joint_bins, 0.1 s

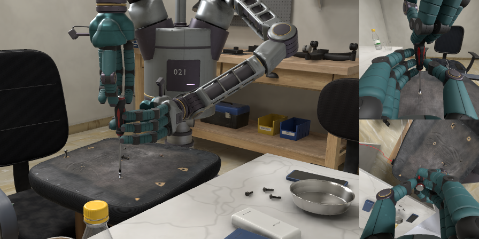R joints 24 60 37 70 -57 68 -148, 837 -262 219, 0 1 -100, -99 12 0, 19, tips 0 -21 231, 37 7 232, 0 26 234, -37 19 234. L joints 32 103 41 89 120 43 -137, 828 -238 126, 75 -67 -1, -67 -75 0, 18, tips 0 26 232, 37 -26 234, 0 -20 235, -37 -14 235. Torso joints 176. Camera 2074 -177 461, -97 8 -25, 8 100 1

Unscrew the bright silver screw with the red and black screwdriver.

125 125 122 131 133 124 163 28 128 127 128 128 129 128 128 129 128 128 128 128 128 128 128 128 128 128 128 4 128 128 128 128 128 128 128 128 128 128 128 128 128
